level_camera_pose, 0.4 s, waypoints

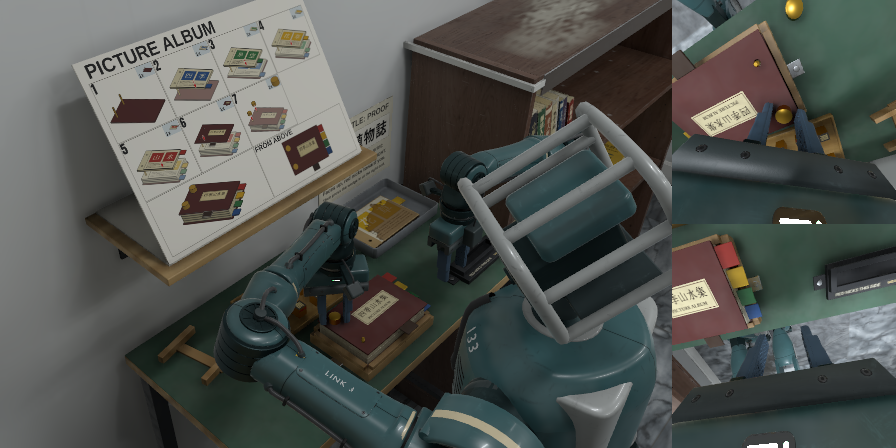R 218 859 990, 1 100 0, 68 -1 74, 46. L -2 896 900, 0 100 0, -99 0 -14, 32. Base. Camera 970, 0 61 79, 100 0 0
R554715498501600500568499574046 L500724475500600500401500486032 B500500500

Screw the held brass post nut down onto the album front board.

L499724475499600499449499414032
